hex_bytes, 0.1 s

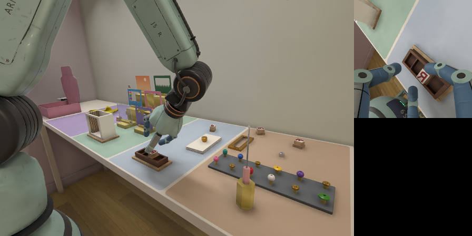R -90 227 521, -50 75 44, 57 67 -48, 44, tips 0 -30 146, 26 15 147, -26 15 147. Base. Camera 301, -2 29 96, 100 6 0

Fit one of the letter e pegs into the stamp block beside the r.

8FF7EA73A8498D1881B06800800800800800800800800800800800800
